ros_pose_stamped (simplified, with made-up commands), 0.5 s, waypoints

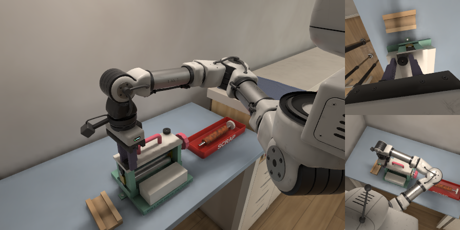R 596 158 150, 0 0 -100, 100 4 0, 34. Base. Camera 182 360 555, 65 -57 -50, -66 -75 0
pose: {position: {x: 0.5956, y: 0.1583, z: 0.1505}, orientation: {x: -0.694, y: -0.720, z: 0.001, w: 0.001}}
gripper: {position: 0.0344}
base: {forward: 0.0000, left: 0.0000, turn_left: 0.000}

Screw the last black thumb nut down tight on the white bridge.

pose: {position: {x: 0.5955, y: 0.1582, z: 0.1507}, orientation: {x: -0.182, y: -0.983, z: 0.001, w: 0.000}}
base: {forward: -0.0002, left: 0.0000, turn_left: 0.000}
